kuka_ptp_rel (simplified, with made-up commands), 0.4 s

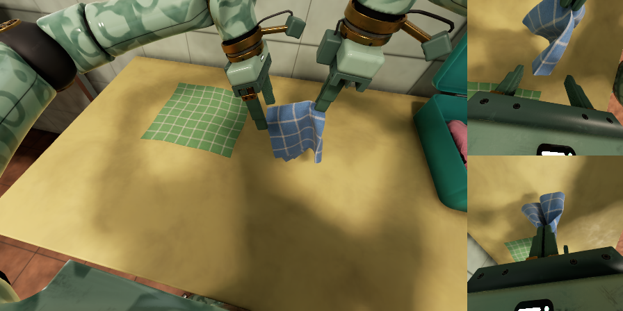R joints 108 23 -79 94 -124 121 120, 514 -61 992, 1 9 -100, -100 -2 -1, 2. L joints 98 29 -77 94 -109 97 125, 519 38 944, -9 -41 -91, -100 3 8, 76. Torso joints 223. Base. Head 15 55. Camera 188 19 1245, 55 15 -82, 26 -97 0

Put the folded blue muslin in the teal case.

R: GRIP(1.8)
L: PTP_REL {A1 -0.39, A2 -1.73, A3 -0.52, A4 -3.56, A5 1.88, A6 1.41, A7 -2.58}
